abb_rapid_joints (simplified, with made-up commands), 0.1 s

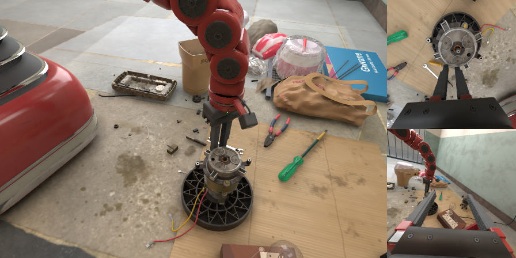R joints 41 23 -4 -2 77 -33 49, 678 -183 389, 32 94 -7, 93 -30 21, 80. L joints -23 23 19 -2 14 -22 -48, 642 231 144, 0 0 -100, -50 -87 0, 15. Torso joints 127. Camera 772 -127 572, -35 62 -70, 86 51 2
T_ROB_R: MoveAbsJ [41.0,23.5,-4.3,-2.1,77.3,-33.1,48.5], v10, fine, tool0;
T_ROB_R: g_MoveTo 80.0;
T_ROB_L: MoveAbsJ [-23.0,23.2,18.6,-1.8,13.6,-22.1,-47.8], v10, fine, tool0;
T_ROB_L: g_MoveTo 15.0;
Set_torso [127.4];

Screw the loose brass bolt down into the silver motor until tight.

T_ROB_R: MoveAbsJ [41.2,23.5,-4.3,-2.1,77.3,-33.1,48.5], v10, fine, tool0;
T_ROB_L: MoveAbsJ [-22.9,23.4,18.6,-2.0,13.2,-22.0,-45.4], v10, fine, tool0;
T_ROB_L: g_MoveTo 0.0;
